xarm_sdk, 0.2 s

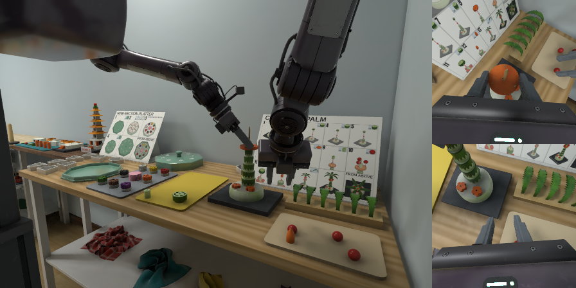R 330 -401 902, 56 13 -82, 23 -97 0, 36. L 458 -284 967, 24 -60 -76, -93 -36 -1, 57. Base. Camera -249 -471 1095, 91 38 -18, 39 -92 0
right.set_servo_cartesian([330.4, -400.8, 902.5, -179.8, -35.0, 13.1])
right.set_gripper_position(280)
left.set_servo_cartesian([458.2, -284.2, 967.2, -179.5, -40.3, -69.2])
left.set_gripper_position(437)
base.move(0.0, 0.0, 0.0)

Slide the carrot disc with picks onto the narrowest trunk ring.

right.set_servo_cartesian([330.3, -400.7, 902.4, -179.8, -35.0, 13.1])
left.set_servo_cartesian([458.2, -283.5, 964.8, -179.5, -40.2, -69.2])
left.set_gripper_position(416)
base.move(0.1, 0.0, 0.0)
